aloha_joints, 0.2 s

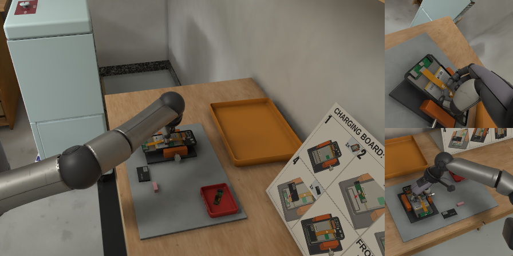R joints 113 19 71 64 -42 -64 -49, 562 41 865, 2 -5 -100, 9 99 -5, 1, tips 14 28 90, 16 47 91, 5 37 55, -8 35 49. Torso joints 569. Base. Camera 383 -870 1574, 22 78 -58, 96 -27 1
[1.966, 0.325, 1.233, 1.123, -0.730, -1.119, -0.856, 0.02, 0.014, 0.028, 0.090, 0.016, 0.047, 0.091, 0.005, 0.037, 0.055, -0.008, 0.035, 0.049, 0.569, 0.000, 0.000, 0.000]

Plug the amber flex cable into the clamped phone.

[1.958, 0.328, 1.228, 1.132, -0.734, -1.106, -0.860, 0.01, 0.015, 0.031, 0.089, 0.016, 0.044, 0.091, 0.005, 0.037, 0.055, -0.008, 0.034, 0.050, 0.569, 0.000, 0.000, 0.000]
